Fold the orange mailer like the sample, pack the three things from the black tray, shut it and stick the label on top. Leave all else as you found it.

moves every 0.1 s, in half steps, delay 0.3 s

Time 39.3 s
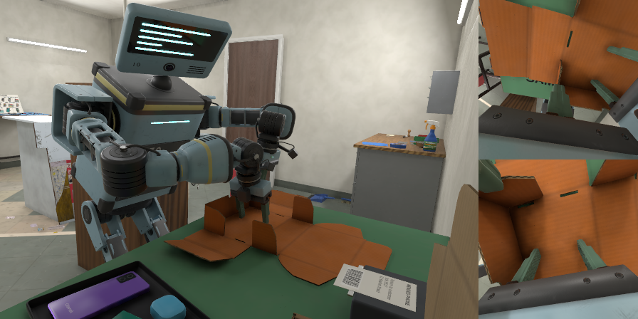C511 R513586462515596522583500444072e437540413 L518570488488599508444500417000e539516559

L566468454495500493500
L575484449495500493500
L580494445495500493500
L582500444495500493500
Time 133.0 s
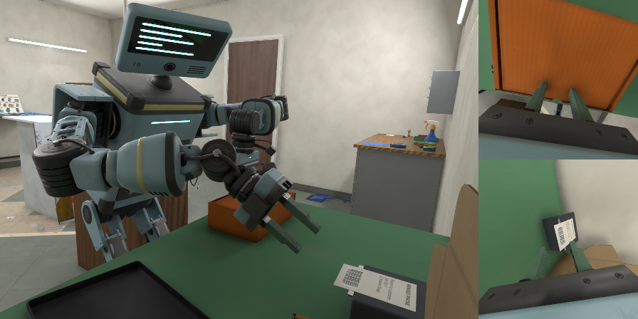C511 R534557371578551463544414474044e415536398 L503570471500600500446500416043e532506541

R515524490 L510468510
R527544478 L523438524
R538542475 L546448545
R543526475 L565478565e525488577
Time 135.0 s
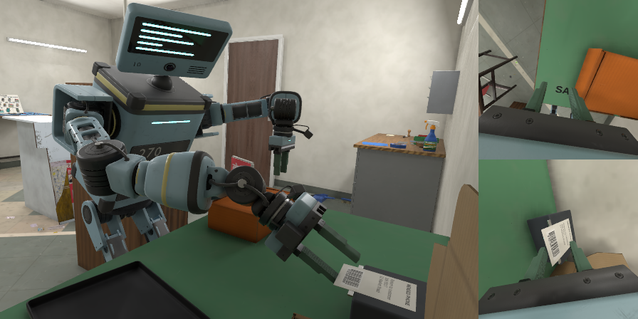C511 R546565364578550463543413474035e429537406 L536560504500600500446500416043e539504581

hold
hold
R503486499
R507460495
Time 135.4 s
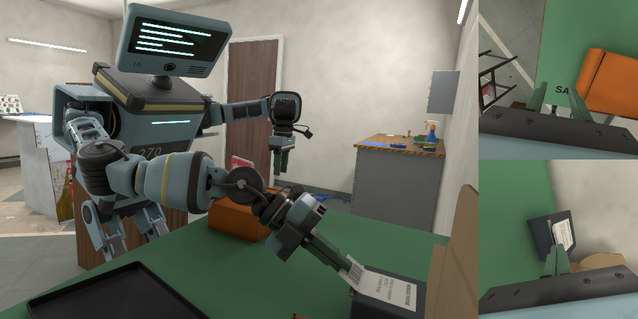C511 R546565363578550463543413474000e429537406 L536560504500600500446500416043e539504581

R512428495
R509408496
R500410513
R486430547501500503500e475466480
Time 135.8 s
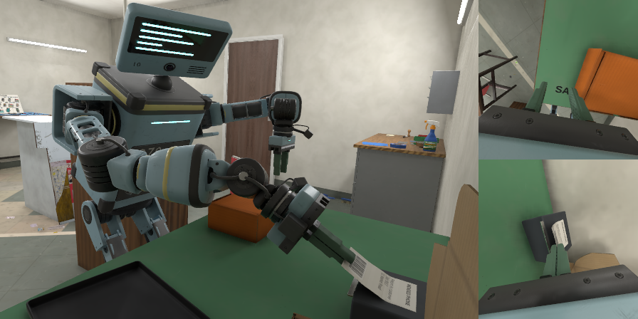C511 R548554363578550463543413474000e431532406 L536560504500600500446500416043e539504581

R473456576503502504500
R465482590503502504500
R463498598503500506500
R463504603503500506500
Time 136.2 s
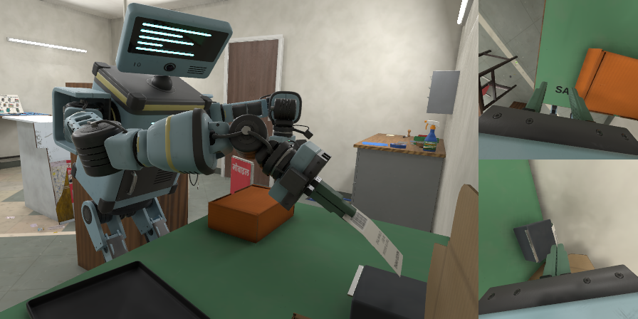C511 R544540374577552463544414473000e427525403 L536560504500600500446500416043e539504581

R462504604503500506500
R463504603503500506500
R464502601505502507500
R464504601505502507500e507494504
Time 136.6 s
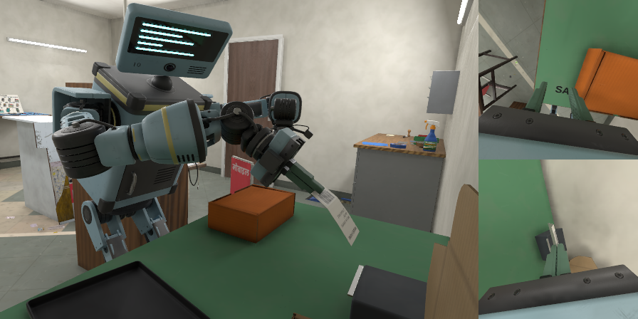C511 R537540394575555463547417472000e421527399 L536560504500600500446500416043e539504581

R463504603503500506500e512492507
R463502603503500506500e519496510
R462504604505500507500e526498514
R464502601505500507500e532496517
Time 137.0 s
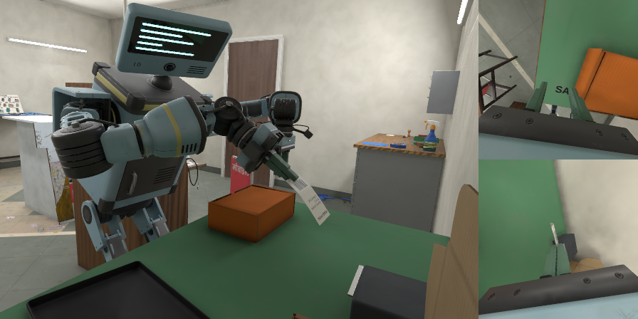C511 R529540415572559464551419469000e422526400 L536560504500600500446500416043e539504581

R464502601503502506500e538496523
R465504604503502506500e546496529
R465506599504500505500e547498535
R466516593503500506500e546504536
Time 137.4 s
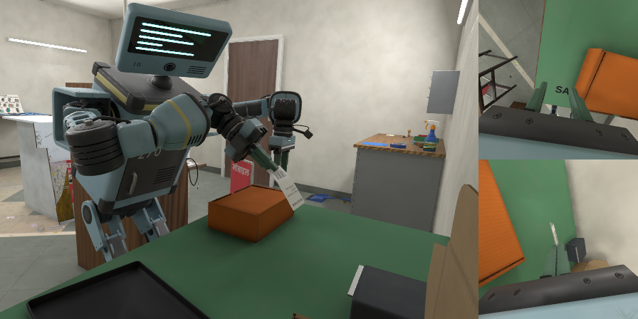C511 R520541438569563465554423466000e429525404 L536560504500600500446500416043e539504581

R471520580e542506536
R477526565e533512531
R483522543502500501500e521510520
R492512519
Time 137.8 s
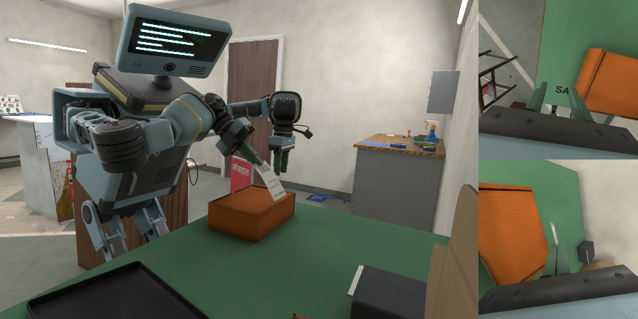C511 R512544460567566466556425465000e439526411 L536560504500600500446500416043e539504581

hold
hold
hold
R501514498
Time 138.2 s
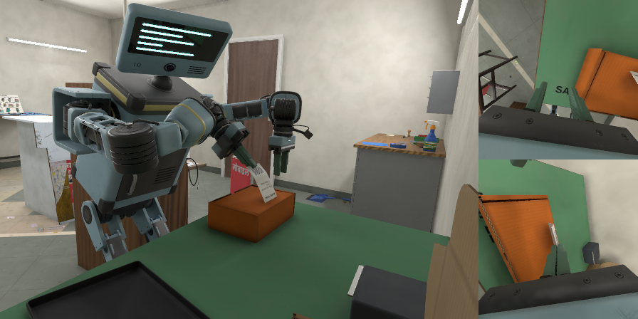C511 R511547464567567467556426464000e441527414 L536560504500600500446500416043e539504581

R496528498
R489534503
R483532511
R479536514
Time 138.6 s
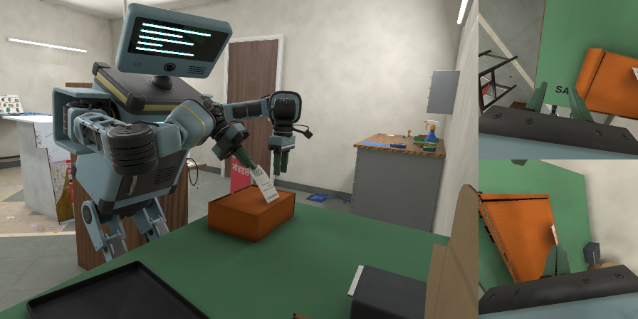C511 R510551463567567467557426464000e441529414 L536560504500600500446500416043e539504581

R479540514
R480538512
R484536509
R489528508
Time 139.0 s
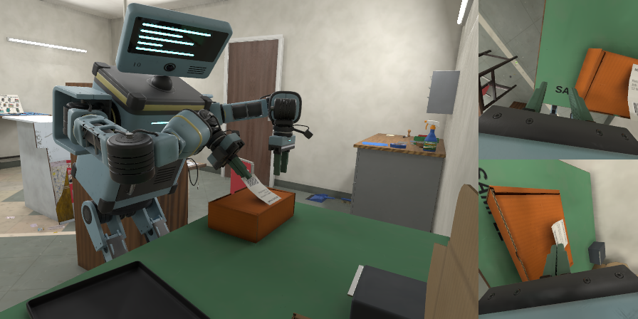C511 R506559466567567467557426464000e440534414 L536560504500600500446500416043e539504581

R493520505
R495510504
hold
hold
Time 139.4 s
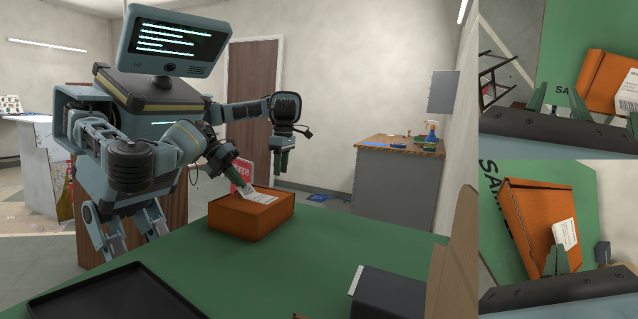C511 R504564467567567467556426464000e439538414 L536560504500600500446500416043e539504581

R499500502500500500516
hold
hold
R500500500
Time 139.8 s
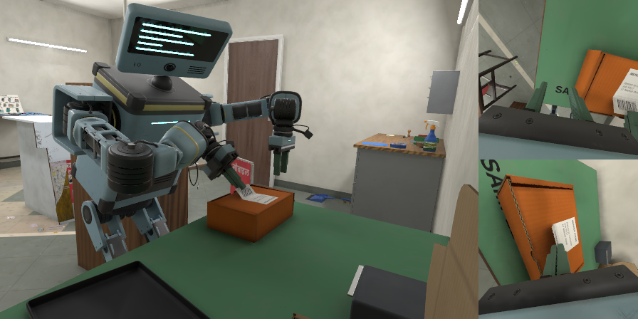C511 R504564468567566467556425464010e439538414 L536560504500600500446500416043e539504581

R495496504
R484488512
R477476517502500505500e512478504
R477466517505500512500e516454504
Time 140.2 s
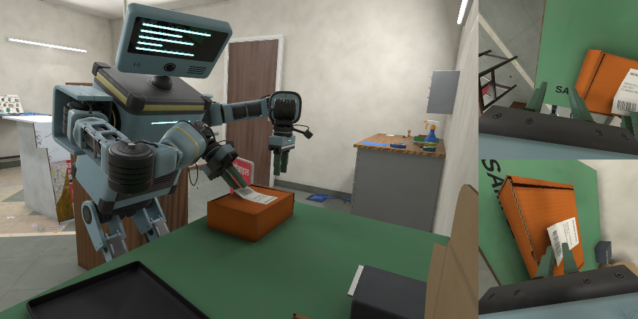C511 R503564468567566467556425464016e440538415 L536560504500600500446500416043e539504581

R492466507510498519500e509442496
R514472491513498527500e502442492
R529480479515500531500e498454492
R536492476515498531500
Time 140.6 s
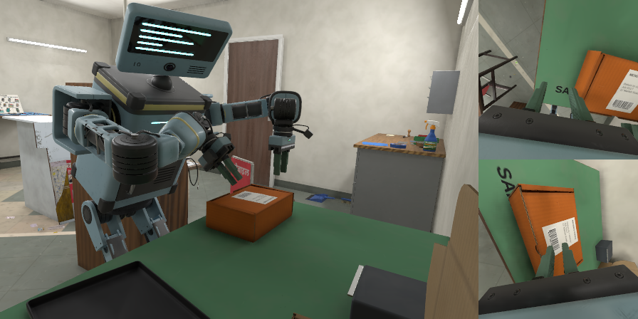C511 R500557471559575471564434461016e442530415 L536561504500600500446500416043e539504581

R537504477515498531500
R537510477514498533500
R537514477514498533500
R537514477515498531500
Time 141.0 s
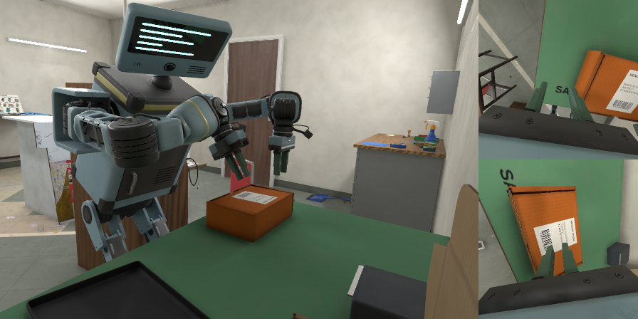C511 R508556466539590481578456455016e442524414 L536560504500600500446500416043e539504581

R535518478515498531500
R531522480513498530500
R524532486514500528500
R514542491512500525500
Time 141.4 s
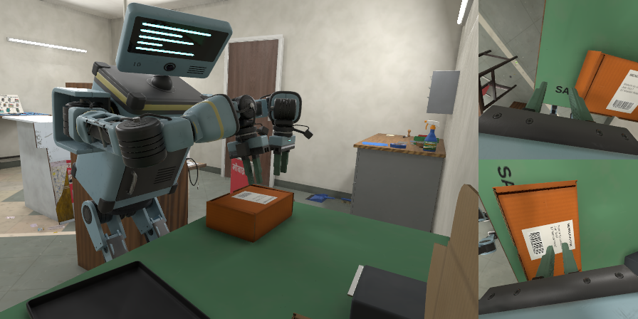C511 R515559461519598491586479453016e446524419 L536560504500600500446500416043e539504581

R505542496508500518500
R501534498
R498522499500500500500
hold
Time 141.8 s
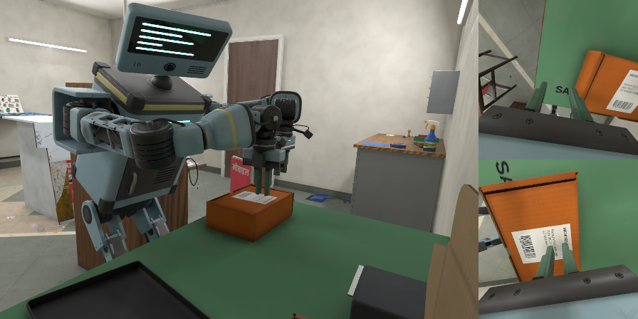C511 R518568459499600501588501453016e451527424 L536560504500600500446500416043e539504581

R498506499
R497492501
R476486514e494490490
R442488537e479480471
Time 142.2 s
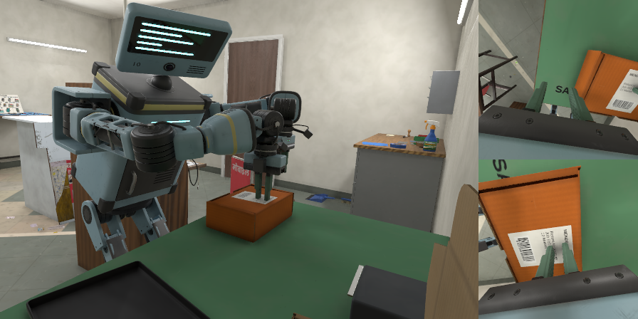C511 R518568459500600500588500453016e450528424 L536561504500600500446500416043e539504581

R436502538e478486470
R464520521e489508487
R489522508e496514498
hold
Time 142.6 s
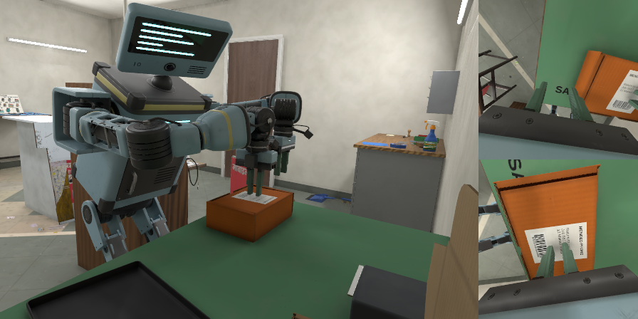C511 R508567466501600500588499453016e447525420 L536560504500600500446500416043e539504581

R500510500
hold
hold
R492470498502500501528 L499486506
R480432491e489444483 L498472512
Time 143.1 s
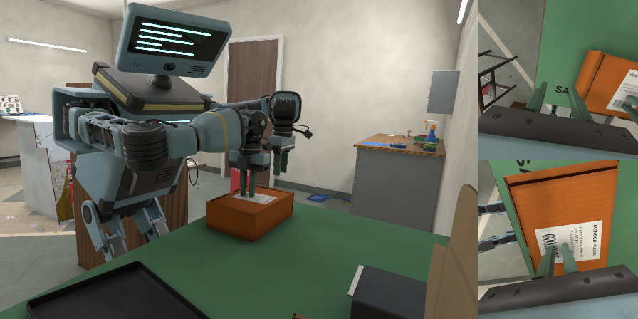C511 R507569466501600500588499453016e447527419 L536560504500600500446500416043e539504581

R451420481500500500500e468430462 L496464516
R424436473e446438448 L496466516
R413448467e439450449 L497466514
R415454468e434452453 L497466514
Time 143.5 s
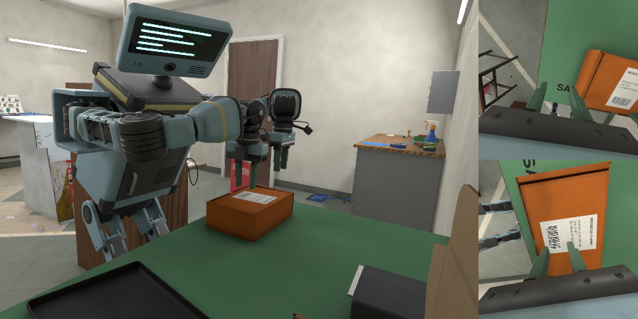C511 R502558464500600500588500453044e443518415 L535556506500600500446500416043e539502583

R424460473e437454461 L496466516
R437468478e445470468 L496468516
R464482487 L499482511
L501496503
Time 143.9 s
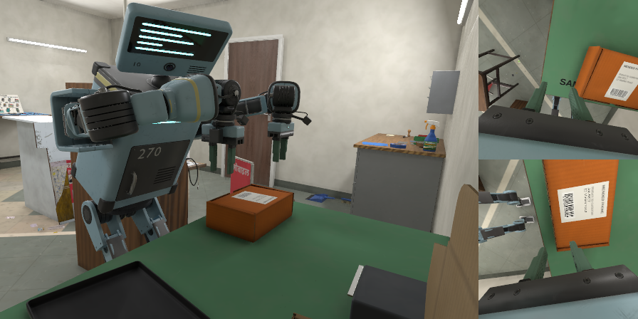C511 R484547457501600500588499453044e429507405 L535548510500600500446500416043e538499586

R501496498
hold
R500500500
hold
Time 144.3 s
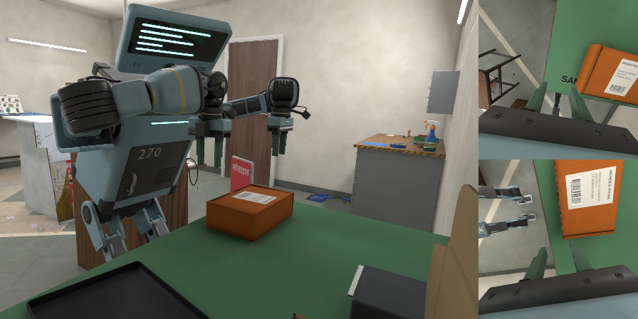C511 R479545455500600500588500453044e425505402 L535545511500600500447500416043e537499587

hold
L498502499
hold
hold
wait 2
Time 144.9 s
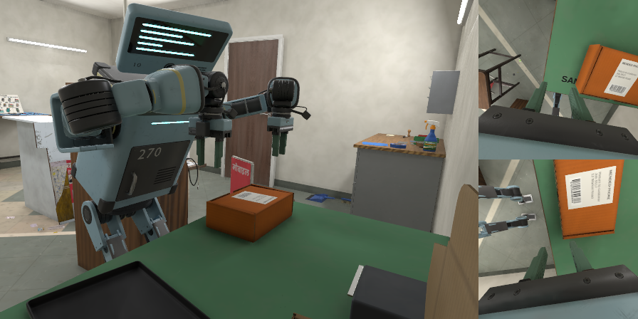C511 R479545456500600500588500453044e425505402 L534546511500600500447500416043e537499587

hold
hold
hold
hold
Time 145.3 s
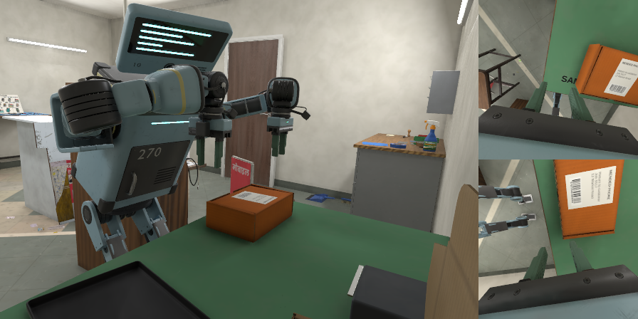C511 R479545456500600500588500453044e425505402 L534546511500600500446500416043e537499587

hold
hold
hold
hold
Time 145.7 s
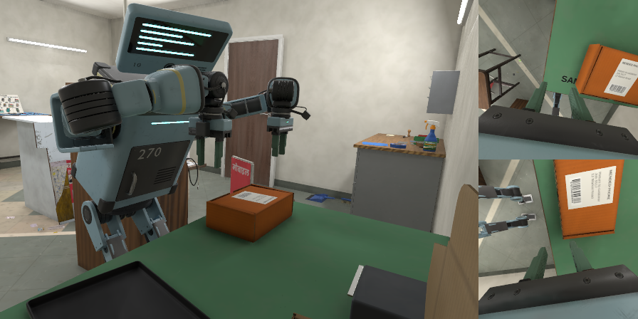C511 R479545456500600500588500453044e425505402 L534546511500600500446500416043e537499587

done
